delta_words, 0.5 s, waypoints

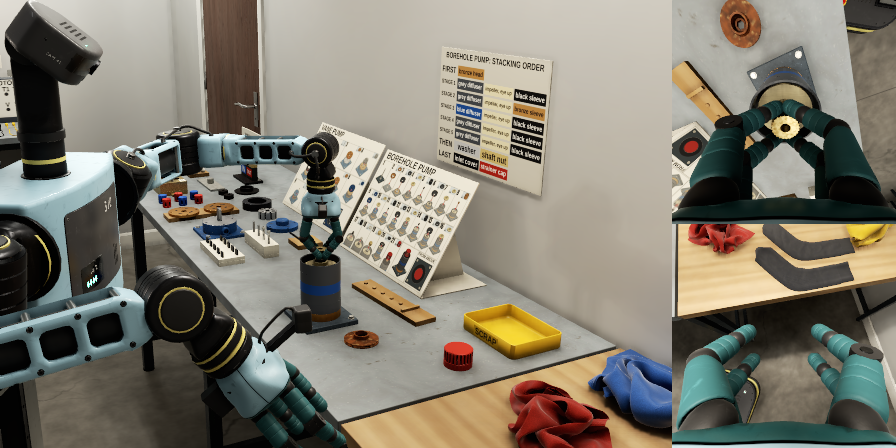R -23 468 725, 62 77 18, 27 0 -96, 56, tips 19 -36 131, 19 36 131, -19 36 131, -19 -36 131. L -30 548 1538, 0 100 0, -100 0 -5, 0, tips 20 6 129, 19 -8 130, -19 -7 130, -19 7 130. Base. Camera 708, 0 30 95, 100 0 0

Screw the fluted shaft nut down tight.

R left 1 tipaway 0 open 1t500500500i500501500m500501500r500500500 L left 1 up 1 near 1 ccw 61 open 20t498512502i500490501m500489501r500511500 B500500500
